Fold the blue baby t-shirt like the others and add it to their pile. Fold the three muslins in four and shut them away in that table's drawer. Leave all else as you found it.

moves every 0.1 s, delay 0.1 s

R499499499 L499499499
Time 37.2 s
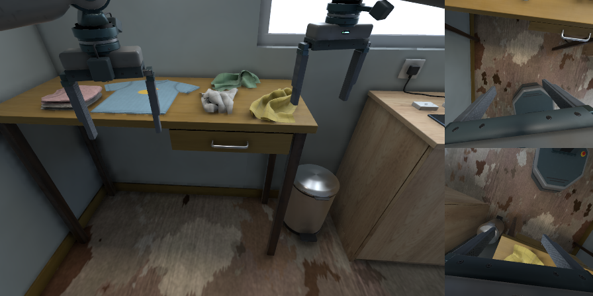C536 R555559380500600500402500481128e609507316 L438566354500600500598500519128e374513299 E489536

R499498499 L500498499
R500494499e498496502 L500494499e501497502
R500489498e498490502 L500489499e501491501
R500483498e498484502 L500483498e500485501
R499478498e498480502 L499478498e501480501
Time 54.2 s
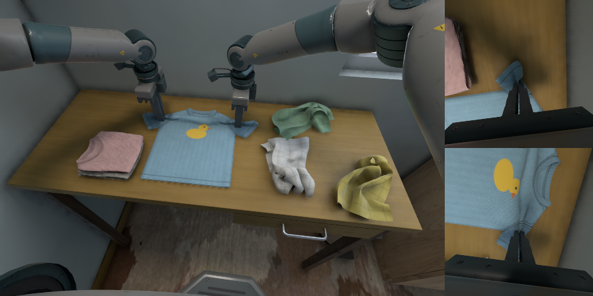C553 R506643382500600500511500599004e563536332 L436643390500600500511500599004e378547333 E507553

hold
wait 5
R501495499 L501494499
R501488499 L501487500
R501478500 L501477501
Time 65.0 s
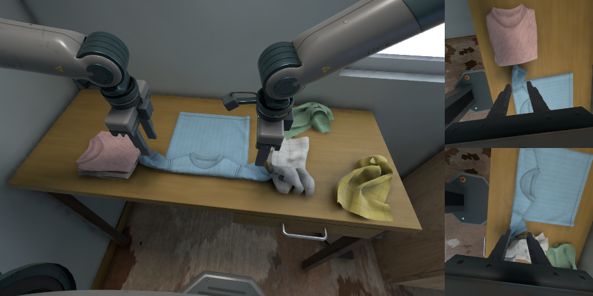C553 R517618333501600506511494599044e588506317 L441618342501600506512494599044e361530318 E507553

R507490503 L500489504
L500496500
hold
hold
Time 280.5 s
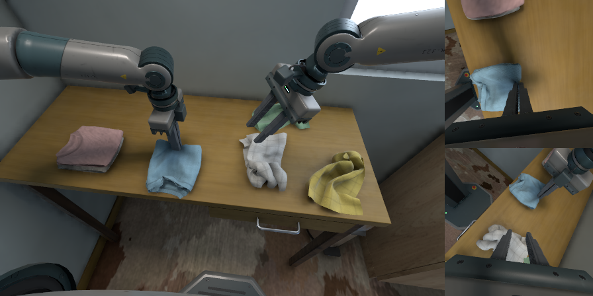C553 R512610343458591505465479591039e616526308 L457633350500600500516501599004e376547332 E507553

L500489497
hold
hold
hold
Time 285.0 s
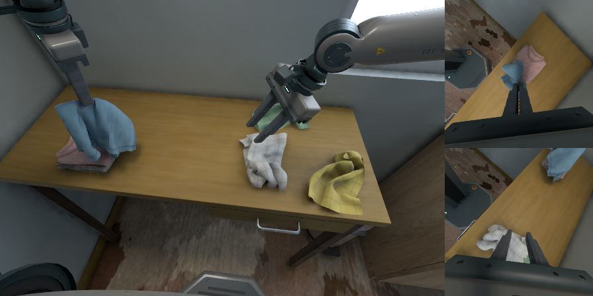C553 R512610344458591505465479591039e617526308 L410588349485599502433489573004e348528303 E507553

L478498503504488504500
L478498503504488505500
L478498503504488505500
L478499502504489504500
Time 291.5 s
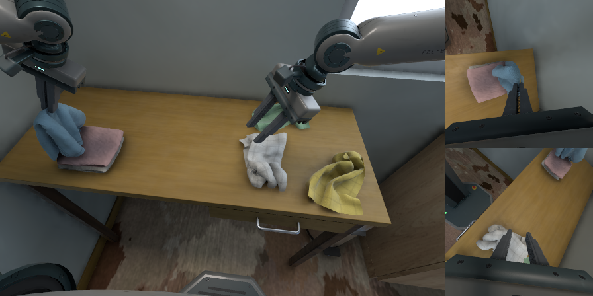C553 R512610344458591505465479591039e617526308 L379596354445584506417445511004e346530302 E507553

L466495503502500511500
L466501503502500510500
L467505503501500510500
L470509503501500509500
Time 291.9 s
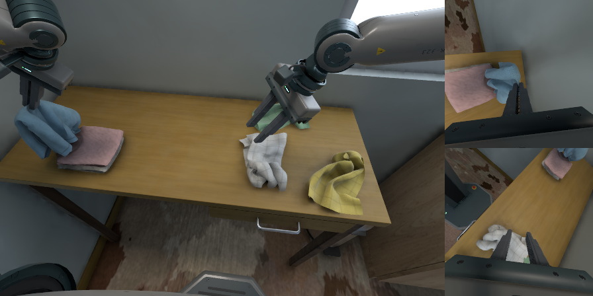C553 R512610344458591505465479591039e617526308 L367595355436576508424436510004e345529299 E507553

L475509502501500508500
L484506501
L493502499501500503500
hold
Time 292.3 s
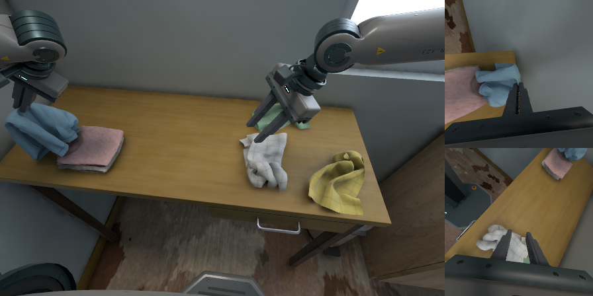C553 R512610344458591505465479591039e617526308 L359599356430571508430430509004e343532297 E507553

hold
L501499499
hold
hold
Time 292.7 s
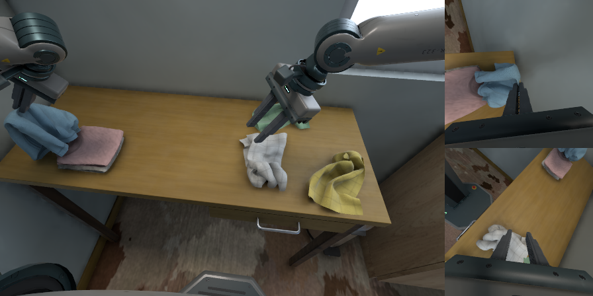C553 R512610344458591505465479591039e617526308 L359599356430571508430429509004e343533297 E507553

hold
hold
hold
hold
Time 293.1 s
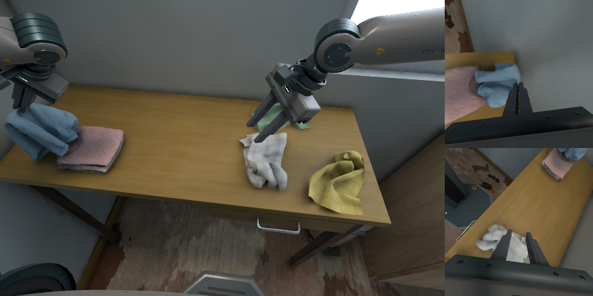C553 R512610344458591505465479591039e617526308 L359599356430571508430429509004e343533297 E507553

hold
hold
hold
L497487499
L493476500
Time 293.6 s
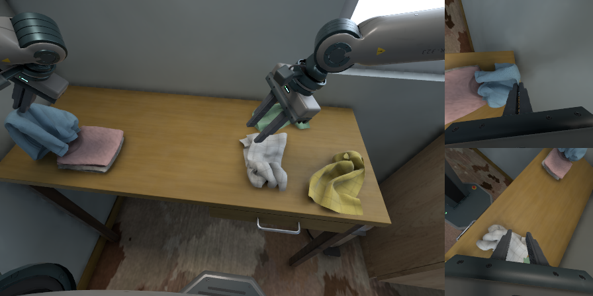C553 R512610344458591505465479591039e617526308 L359599356430571508430429509004e343533297 E507553

L489468500e497489491
L489468500e497489491
L493476500e498494495
L497487499e500497499
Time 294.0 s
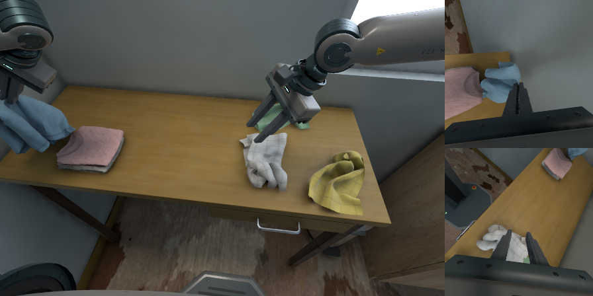C553 R512610344458591505465479591039e617526308 L356591357430571508430430509004e341530293 E507553

hold
hold
hold
hold
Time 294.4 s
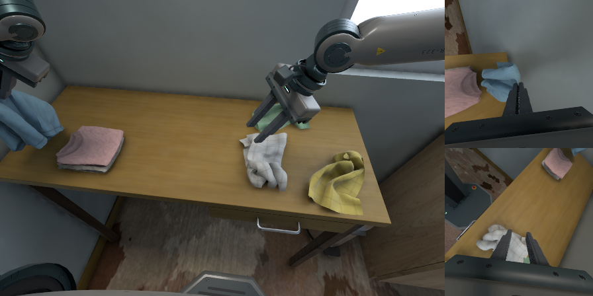C553 R512610344458591505465479591039e617526308 L355588357430571508430429509004e341530293 E507553

hold
hold
hold
hold
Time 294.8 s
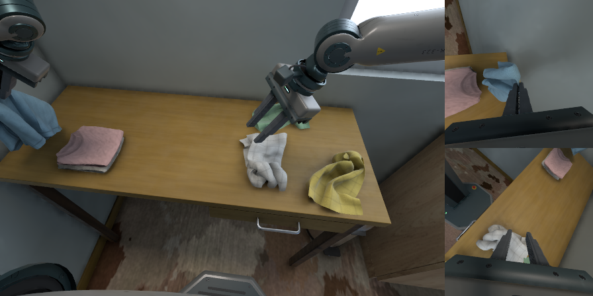C553 R512610344458591505465479591039e617526308 L355588357430571508430429509004e341530293 E507553

hold
hold
hold
hold
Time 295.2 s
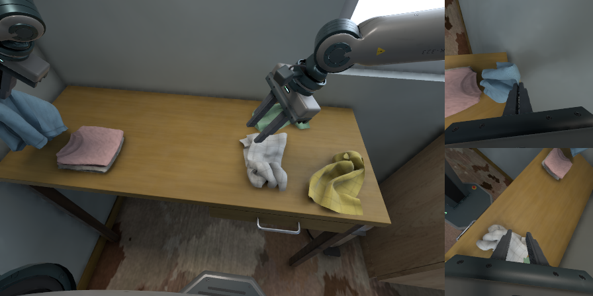C553 R512610344458591505465479591039e617526308 L355588357430571508430429509004e341530293 E507553

hold
hold
hold
hold
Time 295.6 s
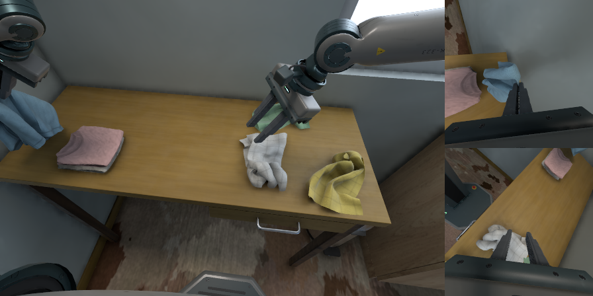C553 R512610344458591505465479591039e617526308 L355588357430571508430429509004e341530293 E507553

hold
hold
hold
hold
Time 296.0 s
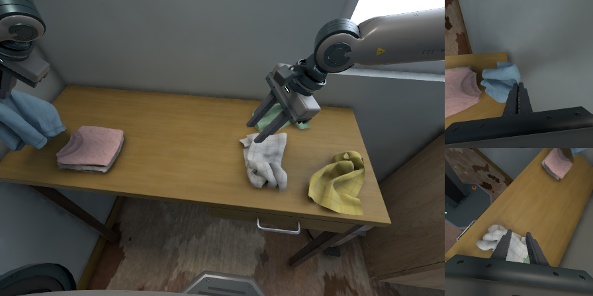C553 R512610344458591505465479591039e617526308 L355588357430571508430429509004e341530293 E507553

hold
hold
hold
hold
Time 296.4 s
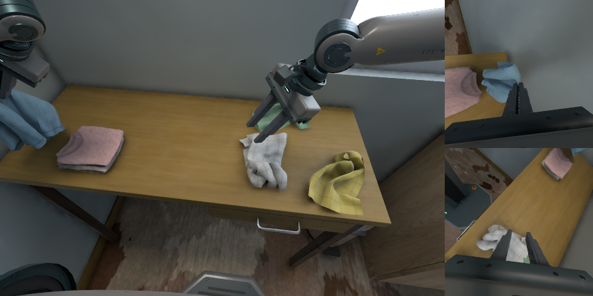C553 R512610344458591505465479591039e617526308 L355588357430571508430429509004e341530293 E507553

hold
hold
hold
hold
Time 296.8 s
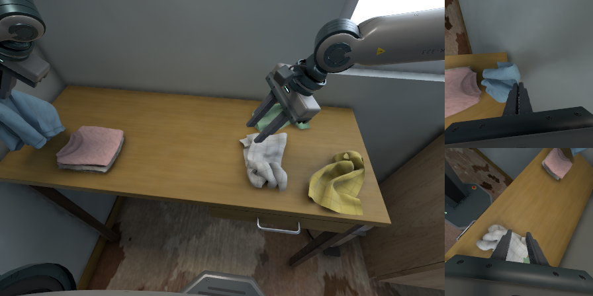C553 R512610344458591505465479591039e617526308 L355588357430571508430429509004e341530293 E507553

hold
hold
hold
hold
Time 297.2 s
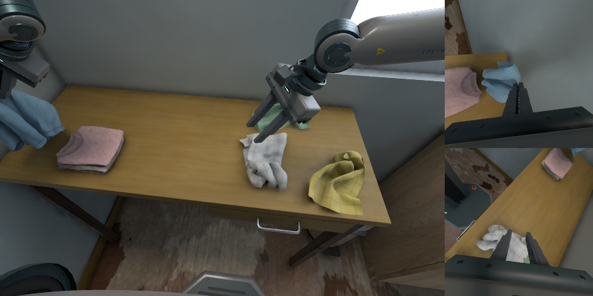C553 R512610344458591505465479591039e617526308 L355588357430571508430429509004e341530293 E507553

hold
hold
hold
hold
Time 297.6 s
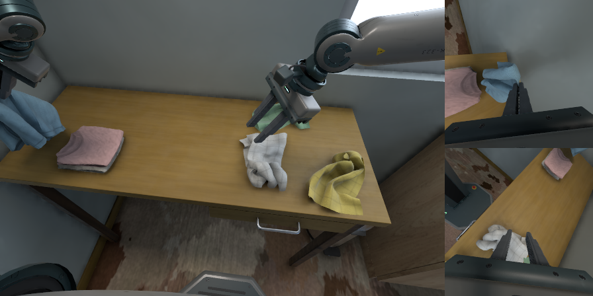C553 R512610344458591505465479591039e617526308 L355588357430571508430429509004e341530293 E507553

hold
hold
hold
L497500499
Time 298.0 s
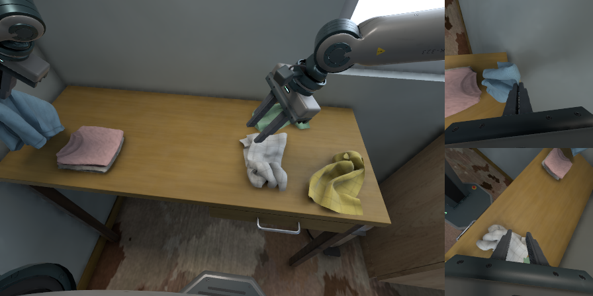C553 R512610344458591505465479591039e617526308 L355588357430571508430429509004e341530293 E507553

L494502500
L490505500
L488507500
L490511500
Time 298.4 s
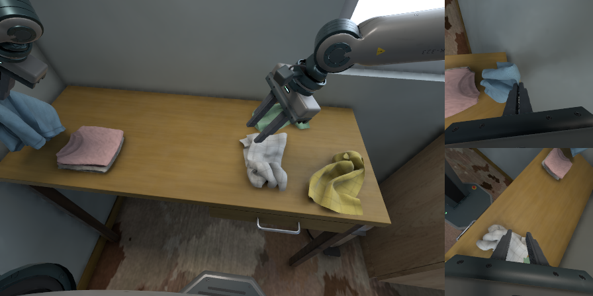C553 R512610344458591505465479591039e617526308 L352589357430571508430429509004e340531292 E507553

L493514500
L496519500
L499522499
L500523499
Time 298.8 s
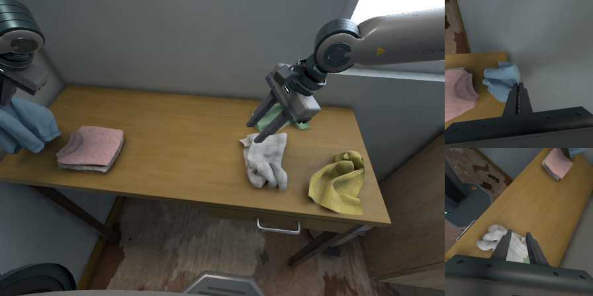C553 R512610344458591505465479591039e617526308 L350595358430571508430429509004e339533291 E507553

L501521498
L505516498
L509511497
L516507497
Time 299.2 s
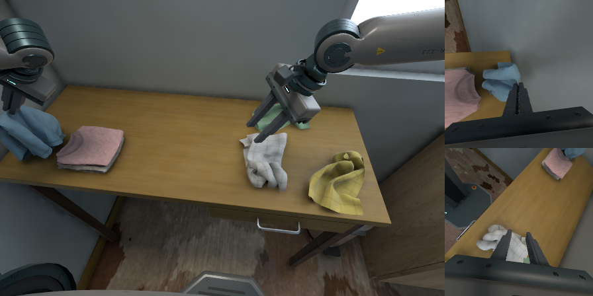C553 R512610344458591505465479591039e617526308 L350602357430570508430429509004e340536292 E507553

L522505496e510494516
L527504496
L529503495
L528504495
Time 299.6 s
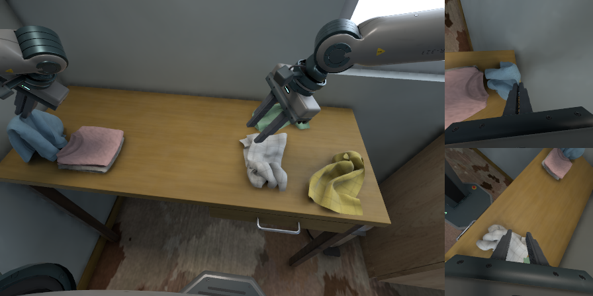C553 R512610344458591505465479591039e617526308 L357605356429570509430429509004e342535296 E507553

L526504495
L524504496
L524504496
L524504496
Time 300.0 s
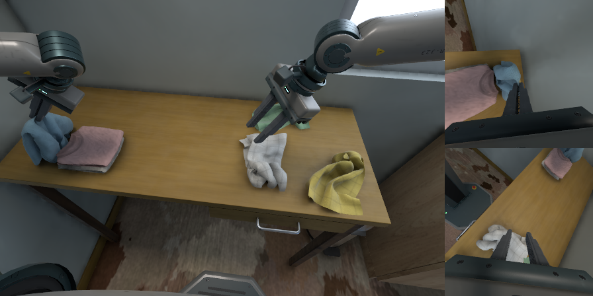C553 R512610344458591505465479591039e617526308 L366606355429570508430429509004e346534302 E507553

L524504496
L523504496e515496518
L522504496
L520503496
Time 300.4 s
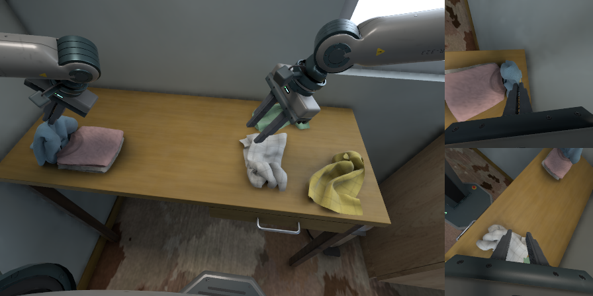C553 R512610344458591505465479591039e617526308 L374608354429570508430429509004e351533308 E507553

L518503496
L515502497
L512501498
hold
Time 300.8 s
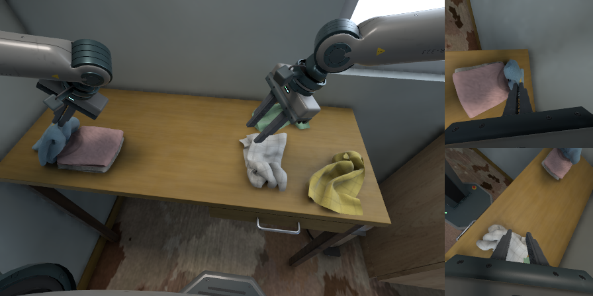C553 R512610343458591505465479591039e616526308 L379609354430570508430429509004e355533312 E507553

hold
hold
L501499499
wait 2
L505499498
L509500498
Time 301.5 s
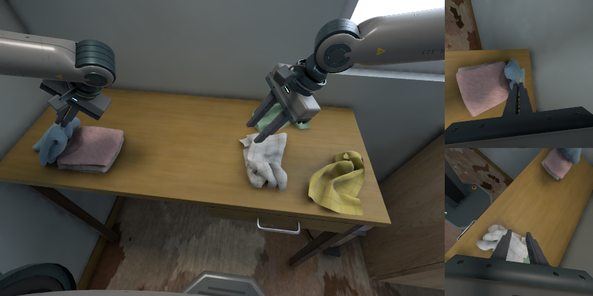C553 R512610343458591505465479591039e617526308 L381610353430571508430429509004e356533314 E507553

L515501497
L519503497
L522505496
L523507496e519499518
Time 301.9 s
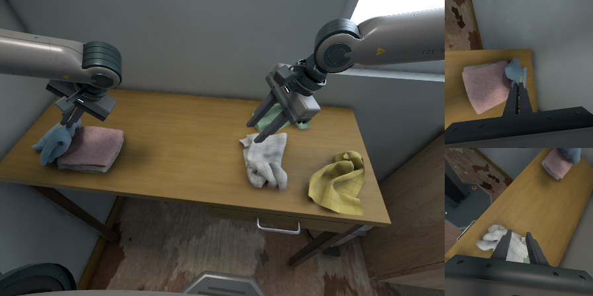C553 R512610344458591505465479591039e617526308 L385610353430570508430429509004e359533317 E507553

L523508496e523494519
L522508496e526489519
L521510496
L520512496
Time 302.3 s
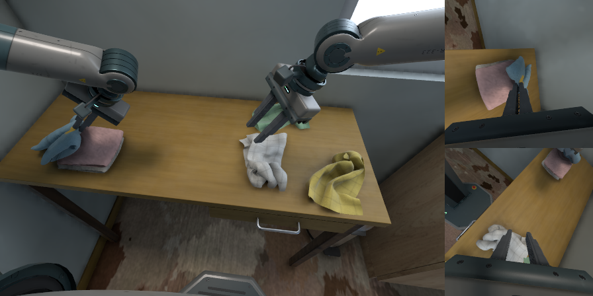C553 R512610343458591505465479591039e616526308 L392613352429570508430429509004e366532323 E507553

L520515496
L519516496
L517517497
L516518497
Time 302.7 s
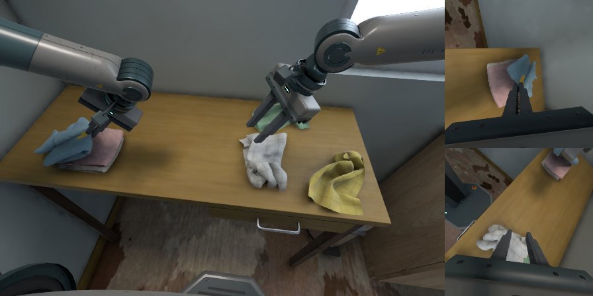C553 R512610343458591505465479591039e616526308 L399618351429570508430429509004e372533328 E507553

L514518497
L512518497
L509515498
L507512498
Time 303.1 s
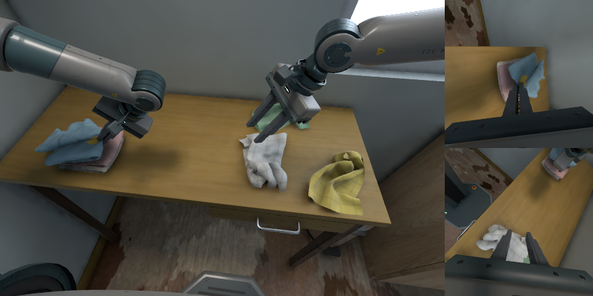C553 R512610343458591505465479591039e616526308 L404625350429570508430429509004e377537332 E507553

L504507498
hold
hold
hold
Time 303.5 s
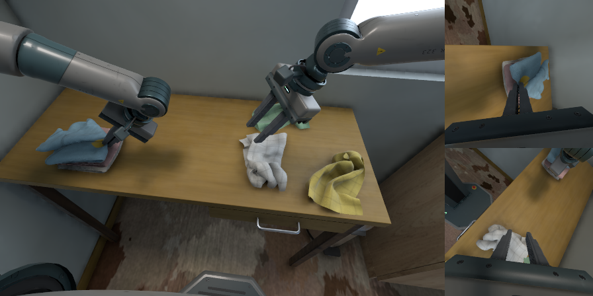C553 R512610343458591505465479591039e616526308 L405628350429570508430429509004e379540333 E507553

hold
hold
L500499500
hold
hold
L500500499
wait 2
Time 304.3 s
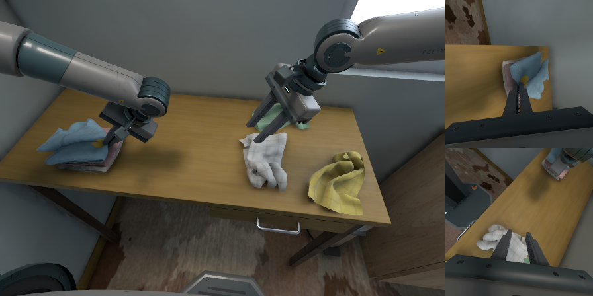C553 R512610343458591505465479591039e616526308 L405628350430571508430429509004e379540333 E507553

L500499499
R501499499 L501498499
R504498500500501499500 L503494499
R508497501499502498500 L507490498500500499500
R513496502499503497500 L513485497500500498500e505489502
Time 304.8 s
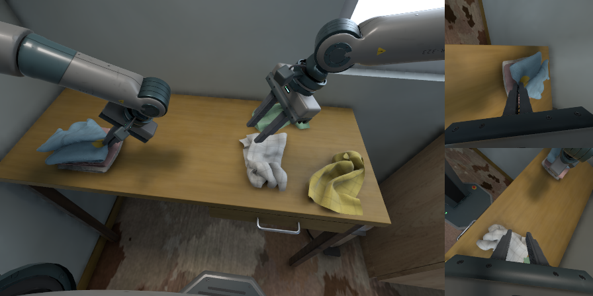C553 R513610343458591505466479591039e617526308 L405628350430571508430429509004e379540333 E507553

R517496503498503496500 L517483496500500497500e509487503
R520495504498504496500 L522484496500500496500
R523494504497505495500 L525488496499500496500
R524493504497506495500 L528494496499500496500e520491509
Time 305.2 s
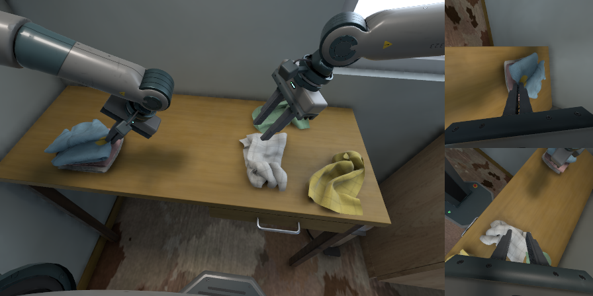C553 R518608345462592505468482593039e618524307 L410623350432573509428431509004e381536334 E507553

R524493504497506494500 L529500496499500496500e527489511
R524493504497507494500 L531504495499500496500e529492512
R524494504497507494500 L532508495500499496500e527499512
R523493504498507494500 L532510494500499496500
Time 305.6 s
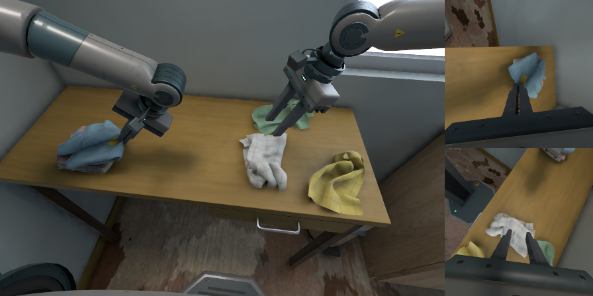C553 R526607347468595504474488596039e620522304 L420623349435576508425435510004e389532337 E507553

R523493503498507494500 L532512495500500495500
R522494503498507494500 L532512495499500495500
R521494503497507494500 L532512495499500495500
R519495503497507494500 L532512495500500495500
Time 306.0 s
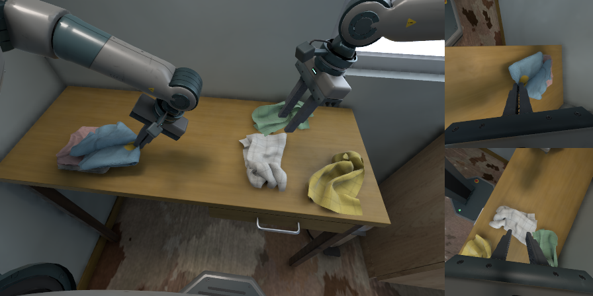C553 R534605348475597503482492598039e621519302 L431627347439579507422439510004e397535341 E507553

R518496503498507495500 L531512495500500496500
R517497503498507495500e497492499 L531512495500500495500
R517497503498507495500e497492499 L531513495499500495500
R516496503498507494500 L530513495499500495500
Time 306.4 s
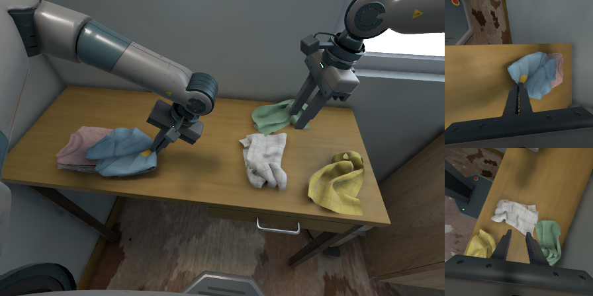C553 R540604349481598502490496599039e621517301 L442631346443582507419443510004e404539344 E507553

R515497502499507494500 L529513495500500496500
R513497503499507495500 L527512496500500496500
R512498502499506496500 L524512496500500496500e518508504
R509498502499505496500 L519509497500500496500
